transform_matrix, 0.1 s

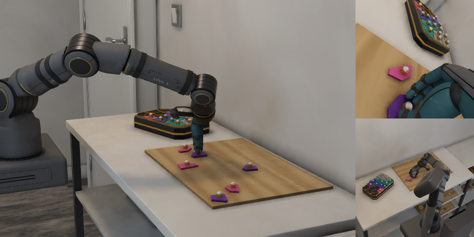R 528 -164 29, 0 0 -100, 38 92 0, 18, tips 13 24 104, 18 54 105, 3 54 105. Base. Camera -118 -1612 513, 36 90 -24, 93 -38 -1
matrix: -0.925 0.380 -0.002 0.528 0.380 0.925 -0.004 -0.164 0.000 -0.004 -1.000 0.029; gripper: 0.018; thumb: 0.013 0.024 0.104; index: 0.018 0.054 0.105; middle: 0.003 0.054 0.105
base: 0.000 0.000 0.000

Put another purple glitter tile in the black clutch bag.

matrix: -0.925 0.380 -0.001 0.528 0.380 0.925 -0.004 -0.165 0.000 -0.004 -1.000 0.025; index: 0.018 0.055 0.105
